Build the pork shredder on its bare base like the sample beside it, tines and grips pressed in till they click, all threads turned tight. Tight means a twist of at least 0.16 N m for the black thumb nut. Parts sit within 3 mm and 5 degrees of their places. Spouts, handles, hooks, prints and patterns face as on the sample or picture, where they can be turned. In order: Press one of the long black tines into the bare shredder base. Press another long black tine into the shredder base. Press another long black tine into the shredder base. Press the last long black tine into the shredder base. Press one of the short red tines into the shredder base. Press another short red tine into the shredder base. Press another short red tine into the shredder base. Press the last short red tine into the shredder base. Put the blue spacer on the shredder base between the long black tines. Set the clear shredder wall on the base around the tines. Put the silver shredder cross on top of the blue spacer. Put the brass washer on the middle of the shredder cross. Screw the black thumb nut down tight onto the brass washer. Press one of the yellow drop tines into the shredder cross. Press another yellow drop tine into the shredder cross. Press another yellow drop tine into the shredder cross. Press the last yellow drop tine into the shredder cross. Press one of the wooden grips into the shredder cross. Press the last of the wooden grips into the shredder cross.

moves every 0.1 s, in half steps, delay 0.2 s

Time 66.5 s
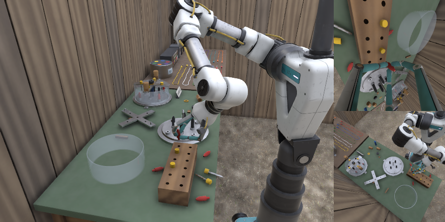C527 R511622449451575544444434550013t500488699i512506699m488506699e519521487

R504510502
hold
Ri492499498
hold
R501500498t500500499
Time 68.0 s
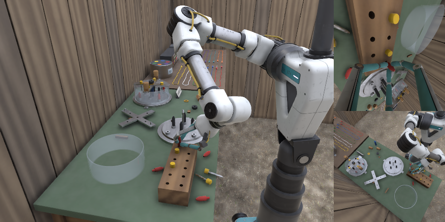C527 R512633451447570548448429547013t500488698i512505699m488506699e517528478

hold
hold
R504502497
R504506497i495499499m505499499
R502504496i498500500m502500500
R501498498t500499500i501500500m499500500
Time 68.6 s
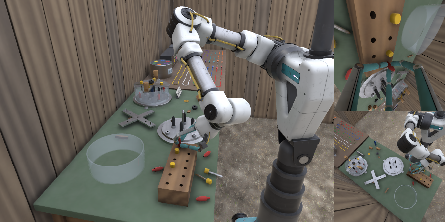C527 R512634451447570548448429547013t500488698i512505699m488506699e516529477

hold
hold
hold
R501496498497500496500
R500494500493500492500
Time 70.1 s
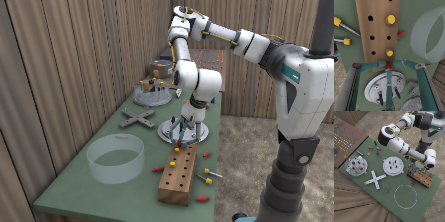C527 R511633451474594523431465563025t500481699i517509699m483509699e518529513

R493498506473500472500
R493500506476500476500
R496500505482500481500
R497500501489500486500
hold
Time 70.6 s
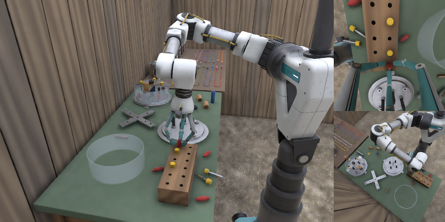C527 R511633452495600504426494567026t500481699i517510699m483510700e523537533

R502498496
hold
R501498498500500500500t500502500i498499500m503498499
Rt500504500i496498500m505497499
Rt500504500m504498500
R503498499t500504500i496498500m503498500
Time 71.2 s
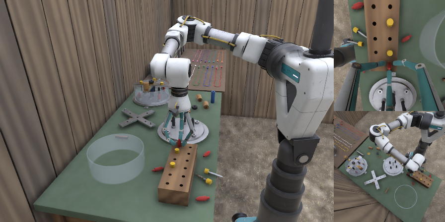C527 R511634452500600500426500567024t500482699i516509699m484509699e524540537

Rt500504500i497498500m503498500
Rt500504500i497498500m504498500
Rt500504500i496498500m504498500
Rt500502499i497498499m503499499
Rt500507497i491494496m509495496
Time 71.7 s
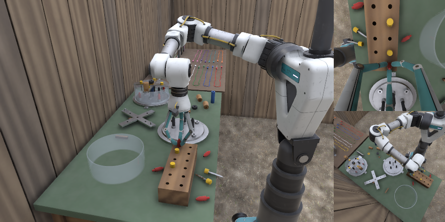C527 R511634452500600500426500567013t500488700i511507699m489506700e525540537

Rt500512495i485491493m515491493
Rt500513496i483490493m516490493
Rt500512496
Ri484491493
hold
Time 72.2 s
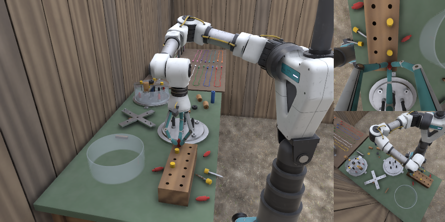C527 R511634452500600500426500567010t500489699i510506699m490506699e525540537

hold
R504484497
R503470499
R506458505
R514458518
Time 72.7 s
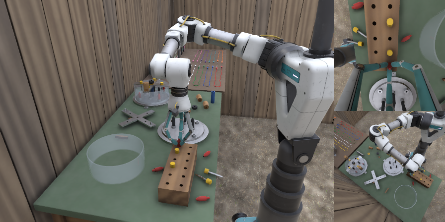C527 R511633452500600500426500567010t500489699i510506699m490506699e525540537

R525470540
R536486561
R548498582e561504586
R555502596
R557504599
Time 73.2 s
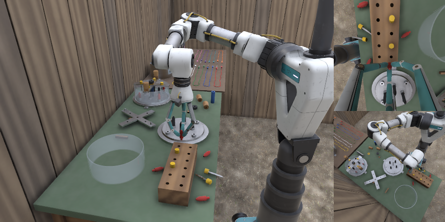C527 R514626458500600500426500567010t500489699i510506699m490506699e530538544

R556504597
R551508585
R541510568
R526516543
R515522520
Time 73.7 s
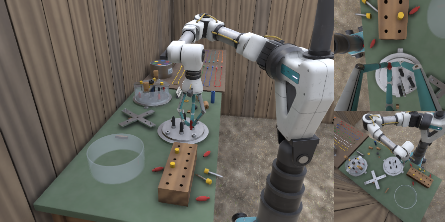C527 R526628479499600499426500567010t500489699i510506699m490506699e547542564

R506518505
hold
hold
hold
R501508498e506498505
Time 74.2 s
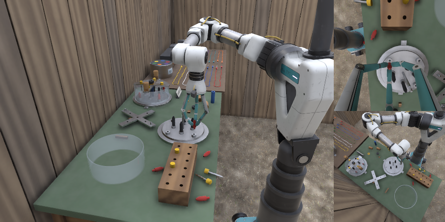C527 R529632485500600500426500567010t500489699i510506699m490506699e553545569

R501518498
R501526498
R501528498
R501522498
R501516498
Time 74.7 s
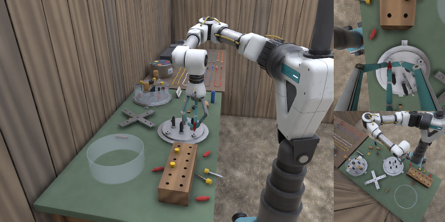C527 R529636485500600500426500567010t500489699i510506699m490506699e552546568

R503512499
R503510499
R501508498
R501508498
hold
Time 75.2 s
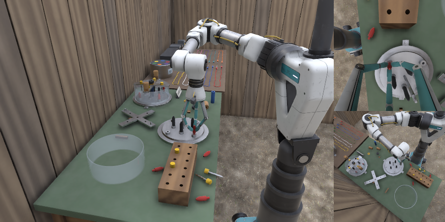C527 R529639485500600500426500567010t500489699i510506699m490506699e552547568

hold
Rt500511496i484490493m517491493
hold
hold
R504502497t500518493i475486488m524486488
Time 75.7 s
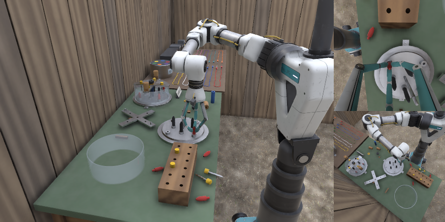C527 R529640485500600500426500567010t500489699i510506699m490506699e551548568

R504508497t500521491i471484485m528484485
R504512497t500521491i471483485m529484485
R501512498
R501512498
R501516498
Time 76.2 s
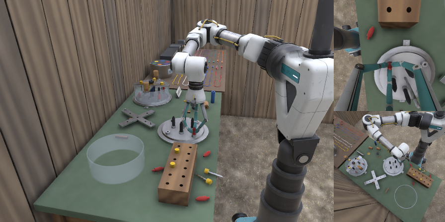C527 R529641485500600500426500567009t500490698i510506699m491506698e551548568

R501520498
R503522499t500521491
hold
hold
hold
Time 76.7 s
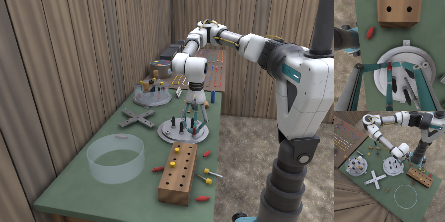C527 R529642485499600500426499567008t500491697i509506698m491506698e551549568

R501508498
R501498498t500516495i478487491m522487491
R502498496t500505498i492495497m508495497
Rt500500499i500501500m500501500
R504500497t500499500i501501500m499501500
Rt500499500i501501500m499501500
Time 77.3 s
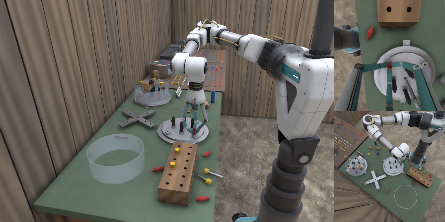C527 R529642485500600500426500567011t500489697i510507698m489507698e551549568

Rt500499500i501500500
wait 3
R501482498t500499500i501500500m499500500
R502462496
R503438493500502500500i501501500m499501500e517476510
R508426488500504500500t500497501i502501500m498501500e514468504
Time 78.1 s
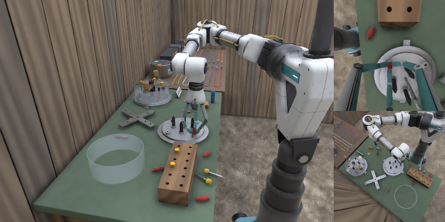C527 R529641485500600500426500567015t500488697i512508698m488508698e551549568

R514440474500514500500t500496502i503501501m497501501
R522464457500522500500t500495502i503501501m497501501
R532498440500532500500
R536520428500540500500
R540534419500544500500t500499500
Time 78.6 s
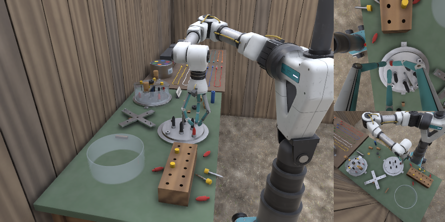C527 R531629481500600500431500572023t500483699i515509699m485509699e550542566

R541538417500544500500e423496418
R538536423500542500500e431498421
R533536434500536500500e442504431
R526536455498526499500e462512454
R514536474498516499500e479520475
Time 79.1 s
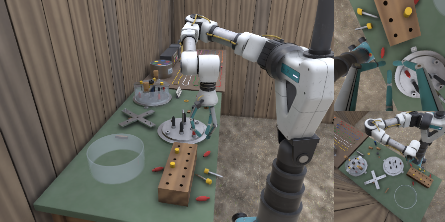C527 R539637464500600501459499591025t500481699i516510699m484509699e530540546

R507524490
R504512497
hold
hold
hold
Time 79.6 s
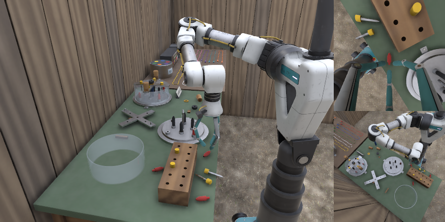C527 R541642459500600500468500595025t500481699i516510699m484509699e527543542

R502512496
R504524497
R504534497500502500500
R503536499
R503532499
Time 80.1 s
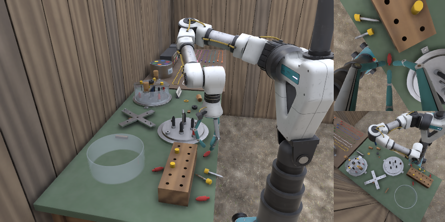C527 R542644459500600500468500595025t500481699i516510699m484509699e526544541

R503524499
R501512498
hold
hold
Rt500502500i498498500m502499500
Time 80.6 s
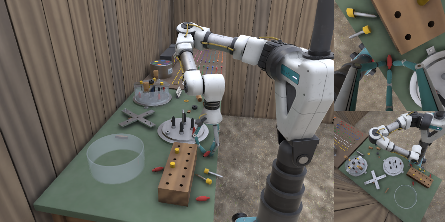C527 R542651459500600500469500595025t500481699i516510699m484509699e525548541

Rt500504500i496497500m504498500
Rt500504500
Rt500501500i499500500m500499500
Rt500504499i495497498m505497498
hold
hold
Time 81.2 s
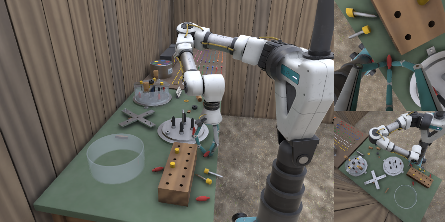C527 R542651459500600500469500595018t500484699i513507700m487508699e525548541

hold
R504482497
R504462497
R501428498e521456516
R500402500
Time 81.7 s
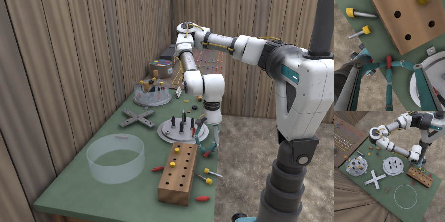C527 R542651459500600500469500595015t500485699i512507699m488507699e525548541

R497382507502496501500
R494378517500492500500
R482390544500484500500
R470410570500478500500t500504499i495497499m504497499
R460440596501470498500e601514606
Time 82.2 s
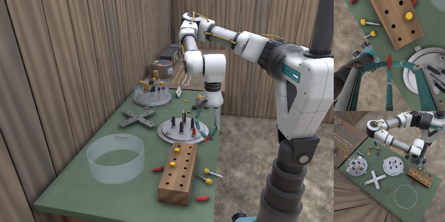C527 R540628461500600500466500594015t500485699i512507699m488507699e534535549

R453466610501464498500e608530605
R448484617502460501500i495497498
R446492621502460501500
R446496621502460501500
R446496621502460501500
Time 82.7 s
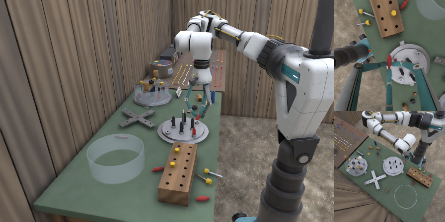C527 R532617481500600499447501585015t500486699i512507699m488506699e552539567

R447496619502458501500
R449494620502458501500
R447494619502458501500
R446494621502460501500
R446494621502460501500
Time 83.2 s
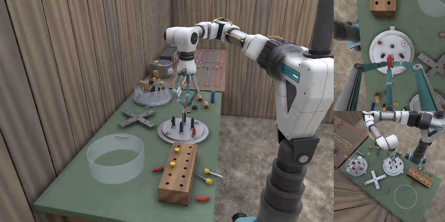C527 R519617511500600499422501562015t500486699i511507699m488506699e575551581

R447496619502460501500
R448502617502460501500
R450514611503462504500
R460542596504468502500
R471570572502474501500
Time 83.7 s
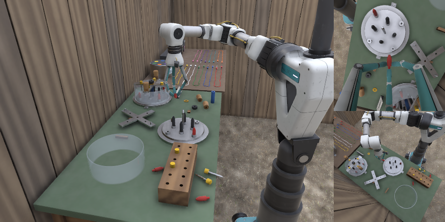C527 R507617537501600499407501536015t500486699i511507699m488506699e583555583

R482598543502484501500
R492614518
R498608504e499510502
R501594498e496506500
R502570496e497502501
